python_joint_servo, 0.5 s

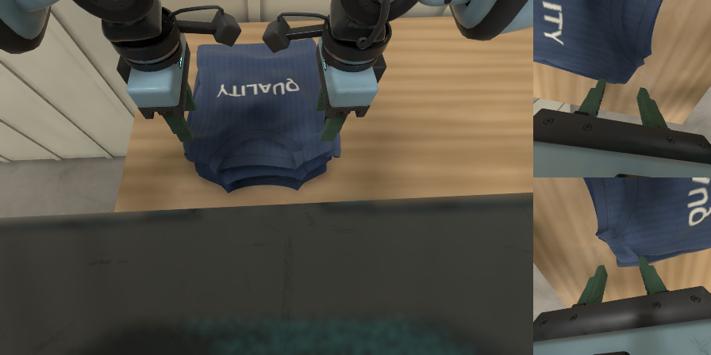R joints 134 33 -103 119 -78 81 -6, 407 -109 986, 1 -1 -100, 100 0 1, 50. L joints 131 33 -99 118 101 -84 -7, 414 112 990, 1 0 -100, -100 0 -1, 50. Torso joints 418. Base. Head -3 66. Camera 168 -2 1302, 41 -2 -91, -5 -100 0
right.servo_j([2.347, 0.569, -1.801, 2.078, -1.355, 1.405, -0.113])
right.gripper.move(0.050)
left.servo_j([2.289, 0.582, -1.726, 2.056, 1.765, -1.465, -0.122])
left.gripper.move(0.050)
torso.move(0.418)
base.move(0.000, 0.000, 0.000)
head.move(-0.050, 1.149)

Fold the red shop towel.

right.servo_j([2.347, 0.570, -1.800, 2.080, -1.354, 1.405, -0.112])
left.servo_j([2.290, 0.583, -1.726, 2.060, 1.765, -1.465, -0.119])
base.move(-0.003, -0.016, 0.000)
